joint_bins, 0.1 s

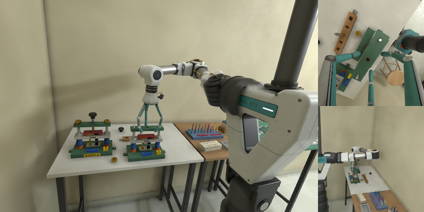R joints 63 112 -63 130 -84 83 111, 259 -426 162, 1 -2 -100, 0 100 -2, 73, tips 0 -45 199, 37 21 199, -36 21 199. Torso joints 358. Base. Camera 445 305 515, -30 -91 -28, -96 28 10

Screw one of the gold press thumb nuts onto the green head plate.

128 128 128 128 128 128 128 104 128 128 128 128 128 128 128 128 128 128 128 128 128
